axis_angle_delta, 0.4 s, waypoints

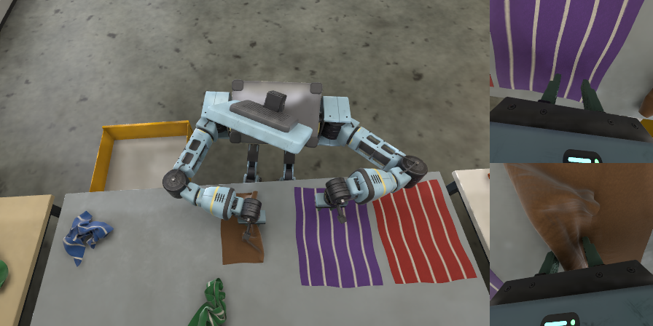R 475 -66 814, -1 0 -100, 9 -100 0, 41. L 410 232 909, -1 0 -100, 11 -99 0, 39. Base. Camera 768 -11 2000, -44 -9 -89, -10 99 -5

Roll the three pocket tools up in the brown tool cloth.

right position: 0.0 -0.2 0.0; rotation: 1.00 0.05 -0.08 0.7; gripper: 4.1
left position: -0.1 0.0 0.0
base: 0.0 0.0 0.0
